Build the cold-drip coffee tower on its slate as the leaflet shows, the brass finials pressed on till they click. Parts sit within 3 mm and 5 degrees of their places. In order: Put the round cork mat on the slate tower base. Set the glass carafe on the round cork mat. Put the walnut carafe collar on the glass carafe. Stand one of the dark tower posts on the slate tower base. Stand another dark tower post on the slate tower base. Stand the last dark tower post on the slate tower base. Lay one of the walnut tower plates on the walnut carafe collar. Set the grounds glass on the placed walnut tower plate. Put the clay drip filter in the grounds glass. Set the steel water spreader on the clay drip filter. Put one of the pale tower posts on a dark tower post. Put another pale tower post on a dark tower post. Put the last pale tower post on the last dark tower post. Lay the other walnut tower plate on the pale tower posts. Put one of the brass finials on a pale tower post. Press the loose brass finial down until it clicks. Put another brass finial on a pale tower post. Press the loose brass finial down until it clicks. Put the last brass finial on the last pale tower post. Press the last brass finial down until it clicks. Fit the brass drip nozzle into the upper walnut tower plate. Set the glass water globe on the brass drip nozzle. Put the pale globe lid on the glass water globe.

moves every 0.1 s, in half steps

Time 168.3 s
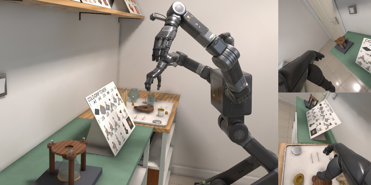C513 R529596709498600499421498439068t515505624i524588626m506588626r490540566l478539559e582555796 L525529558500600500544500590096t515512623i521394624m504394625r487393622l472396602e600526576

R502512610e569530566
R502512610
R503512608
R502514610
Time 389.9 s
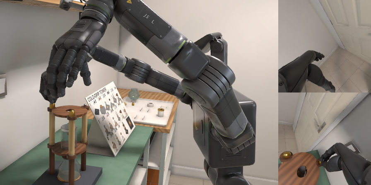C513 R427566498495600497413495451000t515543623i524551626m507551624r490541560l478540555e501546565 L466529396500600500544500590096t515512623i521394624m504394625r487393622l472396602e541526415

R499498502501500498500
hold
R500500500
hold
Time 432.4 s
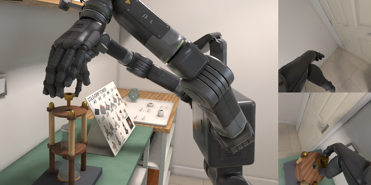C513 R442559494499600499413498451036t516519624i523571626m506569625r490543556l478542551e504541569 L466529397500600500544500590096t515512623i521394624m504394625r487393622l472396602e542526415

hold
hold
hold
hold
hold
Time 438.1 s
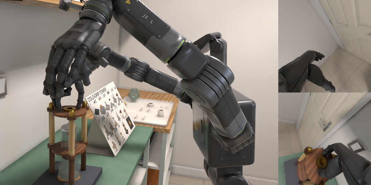C513 R443570494498600499413498451050t515514625i523579626m506579626r490539564l479539559e501546574 L466529397500600500544500590096t515512623i521394624m504394625r487393622l472396602e542526415

Rl500500501
Rr500501501
Rr500501501
Rr500501501
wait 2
R504486501t500496500i500504500m500505500
R503472503t500492500i500508500m500508500
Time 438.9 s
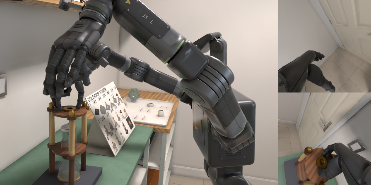C513 R443569494498600499413498451052t515514625i523580626m506580626r491540566l479539560e501546573 L466529397500600500544500590096t515512623i521394624m504394625r487393622l472396602e542526415

R503454514
R505442532
R506442562
R507456591
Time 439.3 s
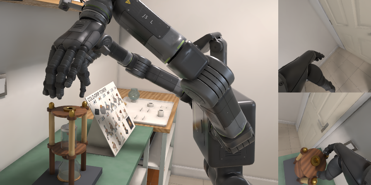C513 R443559500498600499413498451065t515507625i523587626m506587626r491540566l479539560e502542576 L466529397500600500544500590096t515512623i521394624m504394625r487393622l472396602e542526415

R508476606e505496586
R508488611e510502594
R508498611
R508506611
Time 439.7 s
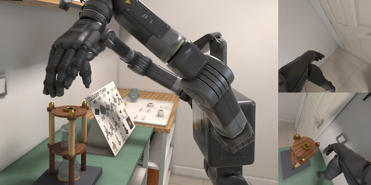C513 R444556522498600499413497451066t515506625i523587626m506587626r491540566l479539560e504542595 L466529397500600500544500590096t515512623i521394624m504394625r487393622l472396602e542526415

R508510611501500498500
R508512611
R508512611e528524582
R510512607e531518574
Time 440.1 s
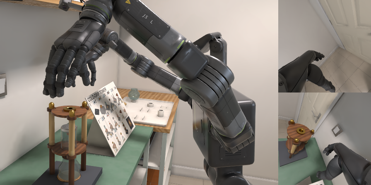C513 R446559544498600499413498451066t515506625i523587626m506587626r491540566l479539560e509548613 L466529397500600500544500590096t515512623i521394624m504394625r487393622l472396602e542526415

R509510598
R506510584
R504506562
R504504540
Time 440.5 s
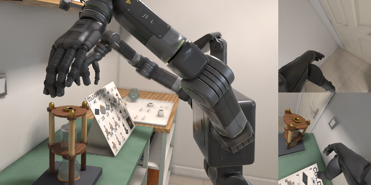C513 R447561562498600499413498451066t515506625i523587626m506587626r491540566l479539560e514552625 L466529397500600500544500590096t515512623i521394624m504394625r487393622l472396602e542526415

R505500521
R504500512
hold
hold
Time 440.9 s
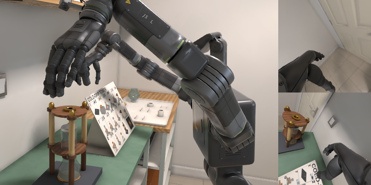C513 R447562565498600499413498451066t515506625i523587626m506587626r491540566l479539560e516553627 L466529397500600500544500590096t515512623i521394624m504394625r487393622l472396602e542526415

hold
hold
hold
R501498498
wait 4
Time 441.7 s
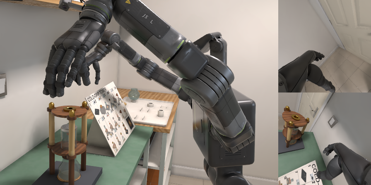C513 R447562564498600499413498451066t515506625i523587626m506587626r491540566l479539560e515553626 L466529397500600500544500590096t515512623i521394624m504394625r487393622l472396602e542526415

B498496500
B496489500
B493481500
B490474500
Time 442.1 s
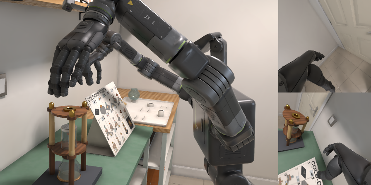C513 R448562569499600499413498451066t515506625i523587626m506587626r491540566l479539560e517553631 L467529402500600500544500590096t515512623i521394624m504394625r487393622l472396602e543526419

B486467500
B484460500
B481454500
B479449500
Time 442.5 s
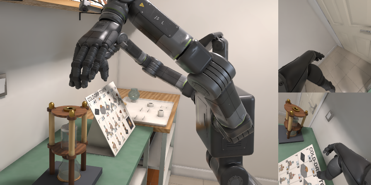C513 R455562588498600499413498451066t515506625i523587626m506587626r491540566l479539560e523553647 L474529420500600500544500590096t515512623i521394624m504394625r487393622l472396602e549525436

B477443500
B476439500
B475437500
B474435500
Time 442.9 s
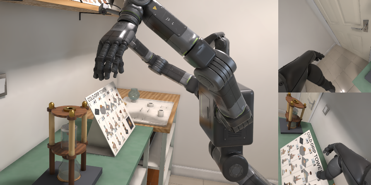C513 R465562614498600499413498451066t515506625i523587626m506587626r491540566l479539560e532553673 L483529447500600500544500590096t515512623i521394624m504394625r487393622l472396602e558526461

B473432501
B473432501
B473433500
B474435500
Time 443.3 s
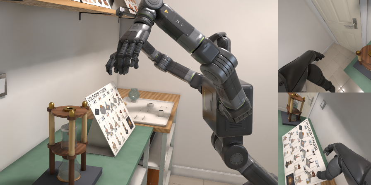C513 R475562643498600499413498451066t515506625i523587626m506587626r491540566l479539560e542553702 L494529476500600500544500590096t515512623i521394624m504394625r487393622l472396602e569526490

B475438500
B476439500
B478445500
B480450500
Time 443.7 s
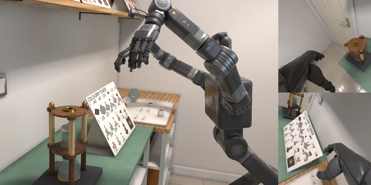C513 R484562669498600499413498451066t515506625i523587626m506587626r491540566l479539560e551553727 L503529502500600499544501590096t515512623i521394624m504394625r487393622l472396602e578526516

B482455500
B485461500
B487467500
B490474500
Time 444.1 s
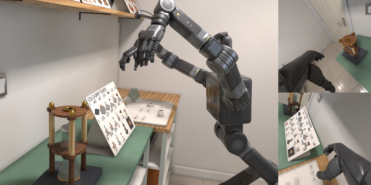C513 R490562685498600499413498451066t515506625i523587626m506587626r491540566l479539560e557553745 L509529518500600500544501590096t515512623i521394624m504394625r487393622l472396602e584526534

B493483500
B496491500
hold
hold
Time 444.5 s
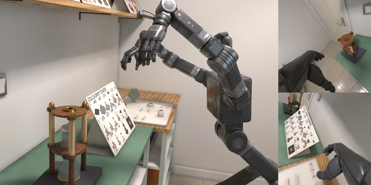C513 R491562688498600499413498451066t515506625i523587626m506587626r491540566l479539560e559553750 L510529521500600500544500590096t515512623i521394624m504394625r487393622l472396602e586526538

hold
hold
hold
hold
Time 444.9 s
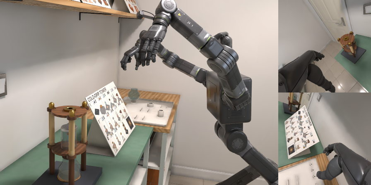C513 R491562688498600499413498451066t515506625i523587626m506587626r491540566l479539560e559553750 L510529520500600500544500590096t515512623i521394624m504394625r487393622l472396602e586526538

hold
hold
R502502511 L502498501
R504506527
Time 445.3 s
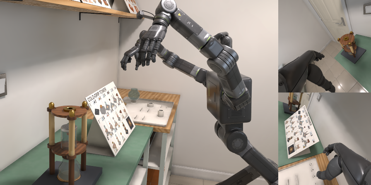C513 R491562689498600499413498451066t515506625i523587626m506587626r491540566l479539560e560553750 L510529520500600500544500590096t515512623i521394624m504394625r487393622l472396602e586526538

R507514554
R507522576
R508528595
R509530604
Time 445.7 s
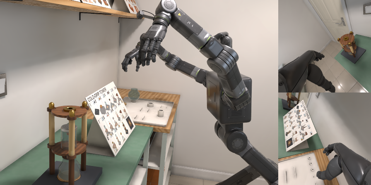C513 R492567705498600499413498451066t515506625i523587626m506587626r491540566l479539560e565558758 L510529521500600500544500590096t515512623i521394624m504394625r487393622l472396602e586526538

R508534611e549528551
R508534611e552524548
R508532611
R509532609
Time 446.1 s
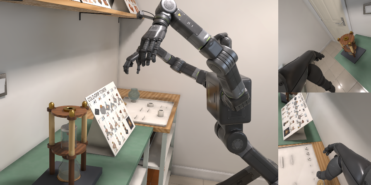C513 R493575728498600499413498451066t515506625i523587626m506587626r491540566l479539560e575564768 L510529521500600500544500590096t515512623i521394624m504394625r487393622l472396602e585526539

R509532609
R509532609
R508532611
R509534609e532512517
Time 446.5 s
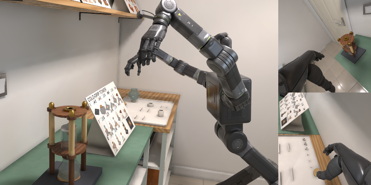C513 R495582750498600499413498451066t515506625i523587626m506587626r491540566l479539560e583569773 L510529521500600500544500590096t515512623i521394624m504394625r487393622l472396602e586526539

R509534609e523506513
R509534604
R508542606
R508544602
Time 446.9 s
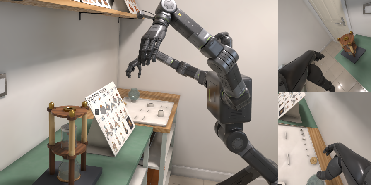C513 R496590772498600498413498451066t515506625i523587626m506587626r491540566l479539560e587571776 L510529521500600500544500590096t515512623i521394624m504394625r487393622l472396602e586526538

R508552600
R509558594
R507566576
R506568556
